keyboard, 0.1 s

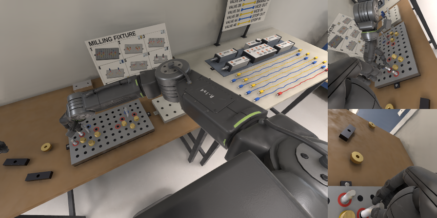R -355 505 285, -5 100 1, -96 -5 27, 3, tips 13 30 104, 20 45 105, 5 47 105, -8 35 47, -18 35 43. L -468 372 109, 0 100 0, -62 0 -78, 81, tips 13 10 103, 18 -89 104, 3 -90 105, -11 -90 102, -24 -88 86. Base. Camera 582, 0 79 61, 100 0 0

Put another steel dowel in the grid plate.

R> x3
